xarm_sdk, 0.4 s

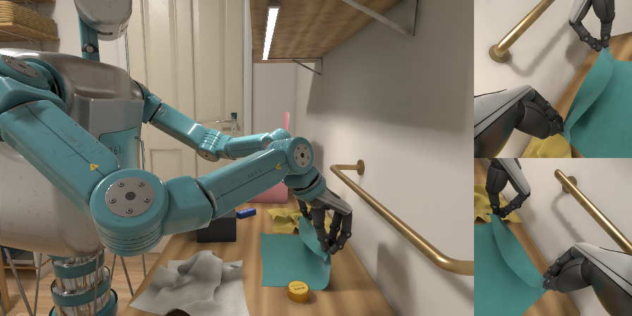R 635 -128 89, 0 0 -100, 95 32 0, 0, tips 15 40 125, 22 52 126, 4 49 126. L 635 73 74, 0 0 -100, -95 31 0, 0, tips 14 -36 125, 22 -48 125, 4 -47 125. Base. Camera 480 -686 378, -6 98 -19, 100 6 0
right.set_servo_cartesian([635.2, -127.6, 89.4, 180.0, -0.1, 108.6])
right.set_gripper_position(0)
right.move_thumb(15.1, 40.3, 125.5)
right.move_index(22.0, 52.4, 126.2)
right.move_middle(4.1, 49.3, 126.5)
left.set_servo_cartesian([634.9, 73.1, 74.4, 180.0, 0.3, -108.1])
left.set_gripper_position(0)
left.move_thumb(14.3, -36.3, 125.4)
left.move_index(21.7, -48.5, 125.1)
left.move_middle(3.6, -47.2, 125.1)
base.move(0.0, 0.0, 0.0)

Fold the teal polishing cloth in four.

right.set_servo_cartesian([612.8, -128.3, 88.2, 183.6, 0.0, 108.1])
right.move_thumb(15.8, 53.4, 121.4)
right.move_index(20.7, 44.6, 123.2)
right.move_middle(4.4, 44.5, 123.8)
left.set_servo_cartesian([617.2, 73.3, 74.3, 176.5, 0.2, -108.1])
left.move_thumb(15.5, -50.5, 121.2)
left.move_index(20.3, -40.5, 122.0)
left.move_middle(4.1, -43.8, 123.3)
base.move(-0.1, 0.0, 0.0)
